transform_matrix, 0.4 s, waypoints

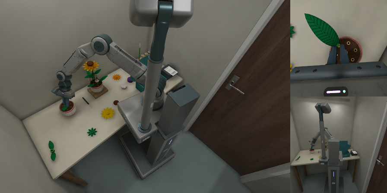R 374 519 117, -30 33 -89, 74 67 0, 7. Base. Camera -379 415 1019, 48 -38 -79, -54 -84 8
matrix: -0.605 0.738 -0.300 0.374 0.659 0.675 0.332 0.519 0.447 0.003 -0.894 0.117; gripper: 0.007
base: 0.000 0.000 0.000

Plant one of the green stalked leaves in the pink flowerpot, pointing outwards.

matrix: -0.604 0.738 -0.300 0.373 0.659 0.675 0.332 0.519 0.447 0.003 -0.894 0.097; gripper: 0.004
